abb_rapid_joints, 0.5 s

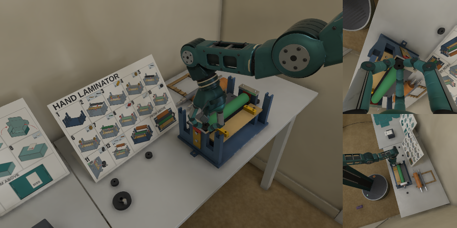R joints -38 47 33 3 -112 6, 463 300 156, 12 7 -99, 84 53 14, 21, tips 0 -21 152, 16 9 151, -15 9 151. Torso joints 828. Base. Camera -73 472 695, 75 -9 -66, -18 -98 -7
MoveAbsJ [-38.0,46.8,33.2,2.7,-112.0,6.0], vmax, fine, tool0;
g_MoveTo 21.5;
Set_thumb [0.0,-21.4,152.1];
Set_index [15.8,9.1,150.8];
Set_middle [-15.1,8.7,151.1];
Set_torso [828.0];
Set_base [0.0,0.0,0.0];

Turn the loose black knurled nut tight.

MoveAbsJ [-33.8,37.6,51.5,30.3,-99.9,71.7], vmax, fine, tool0;
g_MoveTo 6.8;
Set_thumb [0.0,-12.0,148.3];
Set_index [8.5,4.6,147.3];
Set_middle [-7.4,4.4,147.3];
Set_base [-0.1,0.0,0.0];
